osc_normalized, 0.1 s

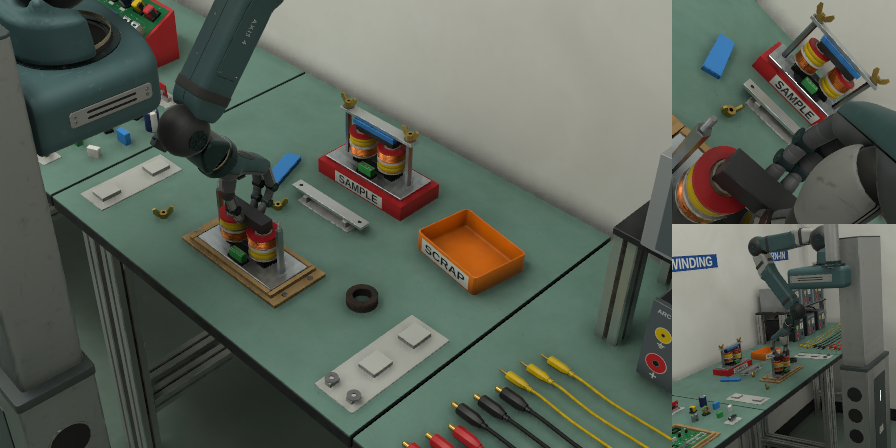R 327 17 103, -1 -3 -100, 100 5 -1, 22, tips 15 27 124, 24 64 126, 6 65 126. Base. Camera -419 -1095 1136, 50 60 -62, 76 -65 -1

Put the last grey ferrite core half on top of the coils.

[0.001, 0.001, 0.066, 0.000, 0.000, 0.000, 0.31, -0.001, -0.013, 0.000, 0.001, 0.025, 0.000, 0.000, 0.019, 0.000, 0.000, 0.000, 0.000]
